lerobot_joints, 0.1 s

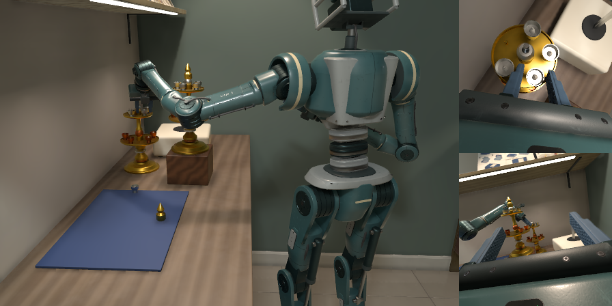R joints 2 24 -53 133 -18 -3 -146, 305 75 306, 46 80 38, 87 -50 1, 110. L joints 23 69 8 75 -107 80 -18, 491 621 263, 59 -2 -81, -3 -100 0, 38. Torso joints 496. Base. Camera -1060 800 577, 90 -32 -31, -33 -94 0
{"right_j1.pos": 1.9, "right_j2.pos": 23.6, "right_j3.pos": -52.6, "right_j4.pos": 133.3, "right_j5.pos": -17.6, "right_j6.pos": -2.6, "right_j7.pos": -146.3, "right_grip.pos": 100, "left_j1.pos": 22.9, "left_j2.pos": 69.3, "left_j3.pos": 7.8, "left_j4.pos": 75.0, "left_j5.pos": -107.3, "left_j6.pos": 79.5, "left_j7.pos": -18.4, "left_grip.pos": 35, "t1.pos": 496.2, "forward.pos": 0.0, "left.pos": 0.0, "turn_left.pos": 0.0}

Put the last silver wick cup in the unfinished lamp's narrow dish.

{"right_j1.pos": 1.9, "right_j2.pos": 23.6, "right_j3.pos": -52.6, "right_j4.pos": 133.3, "right_j5.pos": -17.6, "right_j6.pos": -2.6, "right_j7.pos": -146.3, "right_grip.pos": 100, "left_j1.pos": 23.3, "left_j2.pos": 69.4, "left_j3.pos": 7.6, "left_j4.pos": 75.2, "left_j5.pos": -107.2, "left_j6.pos": 79.8, "left_j7.pos": -18.1, "left_grip.pos": 35, "t1.pos": 496.3, "forward.pos": -0.1, "left.pos": 0.1, "turn_left.pos": 0.0}
